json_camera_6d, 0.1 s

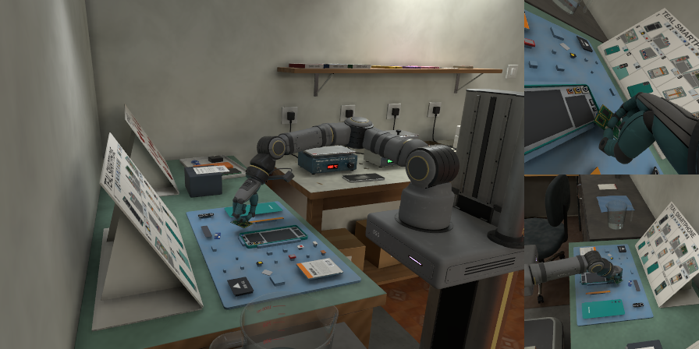R -47 126 1001, -5 97 26, -69 16 -71, 0, tips 14 30 91, 16 45 91, 6 37 57. Base. Camera 452, 1 -95 -30
{"arm": {"position": [-0.047, 0.126, 1.001], "rotation": [0.725, 0.209, -0.656, -0.687, 0.155, -0.710], "gripper": 0.000, "thumb": [0.014, 0.030, 0.091], "index": [0.016, 0.045, 0.091], "middle": [0.006, 0.037, 0.057]}, "base": [0.000, 0.000, 0.000]}

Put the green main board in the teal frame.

{"arm": {"position": [-0.019, 0.141, 0.979], "rotation": [0.447, 0.247, -0.860, -0.892, 0.055, -0.448], "gripper": 0.000, "thumb": [0.015, 0.033, 0.089], "index": [0.016, 0.044, 0.090], "middle": [0.005, 0.037, 0.058]}, "base": [0.000, 0.000, 0.000]}
